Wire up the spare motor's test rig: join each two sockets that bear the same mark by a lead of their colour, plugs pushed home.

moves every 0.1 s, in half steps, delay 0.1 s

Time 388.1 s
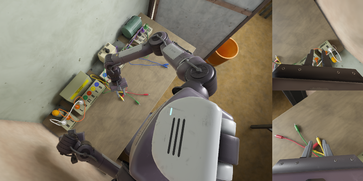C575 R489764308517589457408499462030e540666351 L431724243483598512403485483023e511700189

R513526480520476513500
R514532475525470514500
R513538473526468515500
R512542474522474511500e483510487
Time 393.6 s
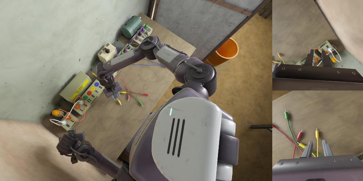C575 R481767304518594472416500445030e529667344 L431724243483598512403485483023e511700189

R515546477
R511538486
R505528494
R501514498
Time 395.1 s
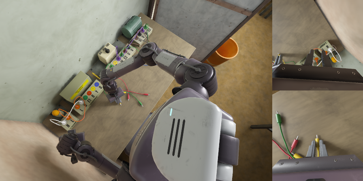C575 R484777299519594472416501445012e529672340 L431724243483598512403485483023e511700189

R499466502502500504500e509480524
R492446504506496515500e524472538
R487438507512492524500
R479446511515488539500
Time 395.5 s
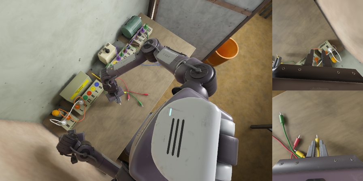C575 R483768300512596476418496443012e534666347 L430724243483598512403485483023e511700189

R475462513518486549500
R471468518520484553500
R467468523523486553500e561478532
R460460532527494551500e551476526
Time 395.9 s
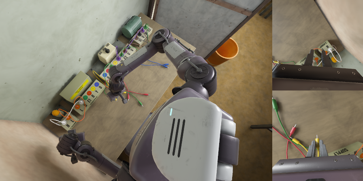C575 R476758304478597489430477433012e548661356 L431724243483598512403485483023e511700189

R451452538533500545500
R449458527542504537500
R447466510548504529500
R446476499553502523500e419502474
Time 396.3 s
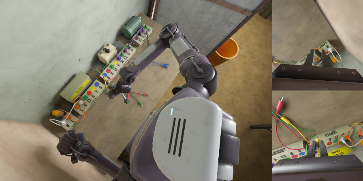C575 R466749311449585515438476426012e548660356 L431724243483598512403485483023e511700189

R443484499554502521500e390490463
R429496517550500523500
R418508535545498524500
R422526543531498519500
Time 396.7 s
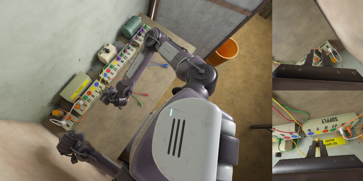C575 R451746313436563545440495420012e523657346 L431724243483598512403485483023e511700189

R436540541517498513500
R461544528507498508500
R483538512502498504500
R498522503
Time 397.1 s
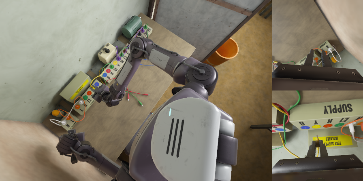C575 R438754321430550551441500419012e516660338 L430724243483598512403485483023e511700189

R500508500
hold
hold
R503510500
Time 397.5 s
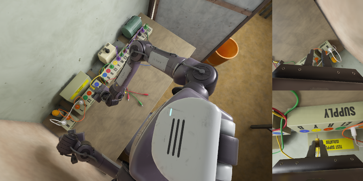C575 R438756321430550551441500419012e516660338 L431724243483598512403485483023e511700189

R503516500
R503516500e494502491
R503514500
R503514500
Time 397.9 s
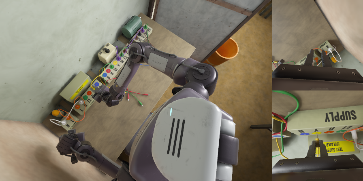C575 R438759321430550551441500419012e515661336 L431724243483598512403485483023e511700189

R502514497
R503514500
R503518500
R504520498
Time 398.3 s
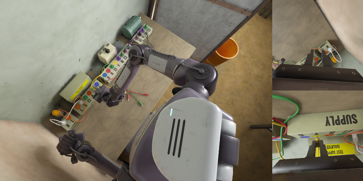C575 R438761321430550551441500419012e515663334 L431724243483598512403485483023e511700189

R504520498
R505522496
R505522496
hold
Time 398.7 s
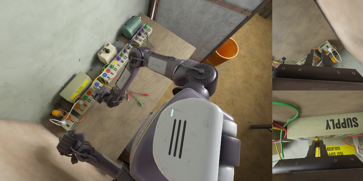C575 R438763321429548552441500420012e515665332 L431724243483598512403485483023e511700189

hold
R504514498498498493500
R503506500
R503502500
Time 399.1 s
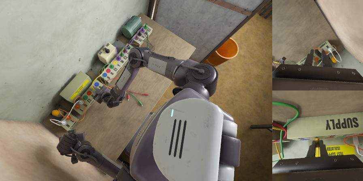C575 R438763321430549552441500419012e515665333 L431725243483598512403485483023e511700189

R503500500
hold
hold
hold
hold
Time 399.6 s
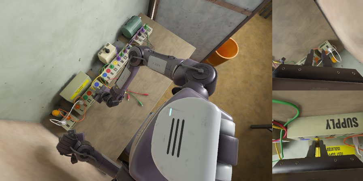C575 R438763321430550551441501419012e515664333 L430724243483598512403485483023e511700189

R503500500500500500512
hold
hold
hold
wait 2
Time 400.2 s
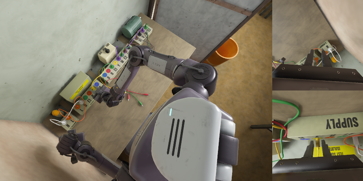C575 R438762321430550551441501419024e515664334 L431724243483598512403485483023e511700189

R506496495
R517486488
R535474481499500494500
R557464475498498489500
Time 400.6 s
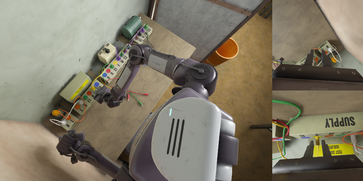C575 R442759319431552551441502419024e516662337 L430725243483598512403485483023e511700189

R562452475493492482500e532456560
R557440481484480475500e552440577
R547434485478468473500
R538434486474462478500
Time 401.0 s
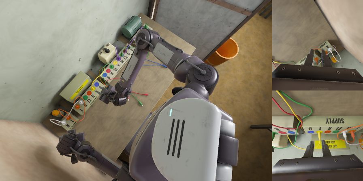C575 R455746314435568535454502411024e527650352 L431724243483598512403485483023e511700189

R537436485472460481500e591434565
R537438481471458483500e598444552
R548446474471458483500e583444536
R560456461471460483500e572452525
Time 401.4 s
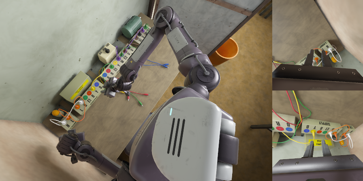C575 R463733310440580499483486402024e546636364 L431724243483598512403485483023e511700189

R576474447471466478500e565478517
R589494437478472473500e541496509
R598516431484480468500e506504499
R596532430490488467500e476506495
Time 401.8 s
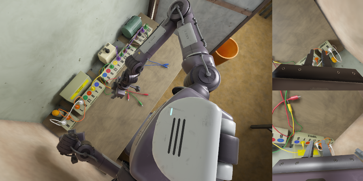C575 R482730297460588473500471404024e555634366 L431724243483598512403485483023e511700189

R597544436498494463500e453512492
R597552448503496460500e443522486
R591556476510498457506e435520480
R579558512520498455500
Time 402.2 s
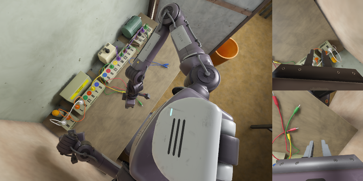C575 R503741287488596474494474404024e543638362 L431724243483598512403485483023e511700189

R562558547525498454500
R539552578529498459500e449518474
R527546593529496462500e463524476
R522544600528496463500e459520474
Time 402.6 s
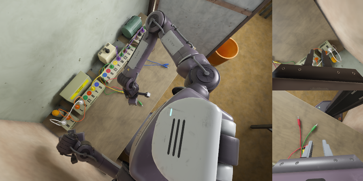C575 R513752303520598495491497400030e531642357 L430724243483598512403485483023e511700189

R525542582518494463500
R536538548502492464500
R538534519493492470500
R530526503490494480500
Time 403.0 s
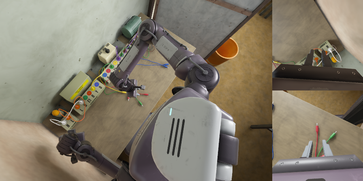C575 R520761315545589501497503400030e525648351 L430724243483598512403485483023e511700189

R520518497493496490500
R508508499498498496500
hold
hold
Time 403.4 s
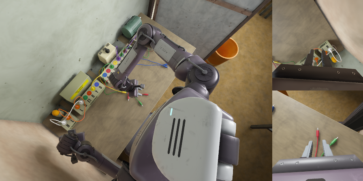C575 R522763315550587500499500400030e524650350 L431724243483598512403485483023e511700189

hold
R510510497500502500500
R521520499500506500500
R534530498500508500500
R540538498500508500500
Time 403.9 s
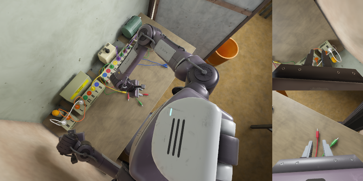C575 R525765315550587498496500400030e526652351 L431724243483598512403485483023e511700189

R538546496500508500500e533538503
R532546497500506500500e537544501
R521538499e525534497
R508528499e514522495
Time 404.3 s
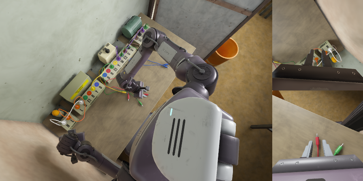C575 R533775314550586495491500400030e533661350 L431724243483598512403485483023e511700189

R501516498
hold
hold
R501500498502500501470
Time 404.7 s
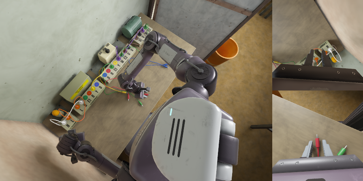C575 R533777314550586495491500400030e533662350 L431724243483598512403485483023e511700189

hold
hold
hold
hold
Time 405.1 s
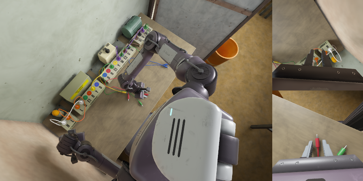C575 R533777314550587496491501400018e533662350 L431724243483598512403485483023e511700189

hold
hold
hold
R500486500
R496468499500502503500
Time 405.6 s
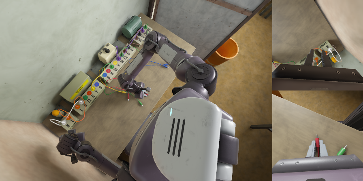C575 R533777314550587496491501400012e534661350 L431724243483598512403485483023e511701189

R484446501504502511500
R472434501509502522500
R455442503509500537500
R439456504508496549500
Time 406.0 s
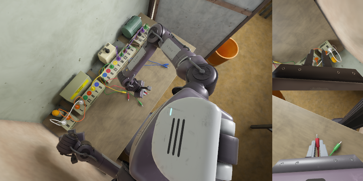C575 R528764315538592499489503401012e540652358 L431724243483598512403485483023e511700189

R426466499510498553500e539462525
R418472492512502554500e531476516
R414474487513504555500e526490509
R411472485513506555500e518498503
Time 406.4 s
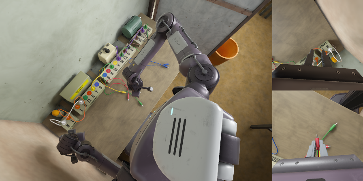C575 R511756314499600507488507401012e547647362 L431725243483598512403485483023e511700189

R408470482513510553500e501502498
R405472480514512551500e486512492
R400476479515516547500e465520483
R396478481514520544500e445524473
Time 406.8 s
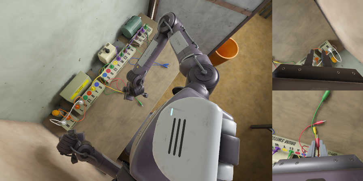C575 R490750310462590519476510404012e544649360 L431724243483598512403485483023e511700189

R392484483514524538500e440538464
R393488486513528535500e441548455
R392492490513530533500e437546447
R391496497511526531500
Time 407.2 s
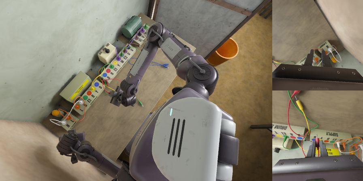C575 R466746307444574538454510412012e531659350 L431724243483598512403485483023e511700189

R388506505509518532500
R389516516509510532500
R405530523508504526500
R426540524504502518500
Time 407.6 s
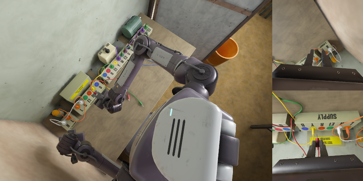C575 R441747310434556550441503419012e515659337 L430724243483598512403485483023e511700189

R455542519502500511500e470506460
R480536510
R492520504
hold
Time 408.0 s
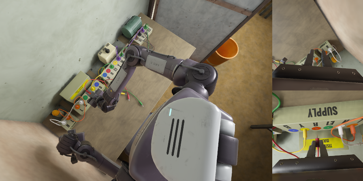C575 R432755313431551551441500420012e511661330 L431724243483598512403485483023e511700189

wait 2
R503502500
hold
R504504501
hold
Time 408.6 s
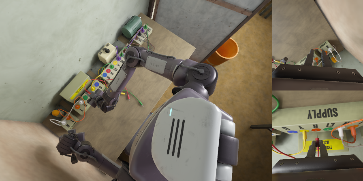C575 R432756313431551551441500419012e511661330 L431724243483598512403485483023e511700189

hold
hold
R503506500
R503512500502500501500
R503514500
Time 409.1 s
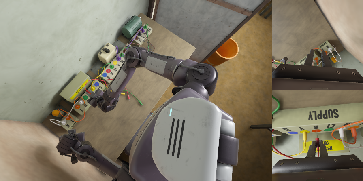C575 R432757313431551551441501419012e511662330 L431724243483598512403485483023e511700189

R502512497
R501512498
R502514501
R503516500
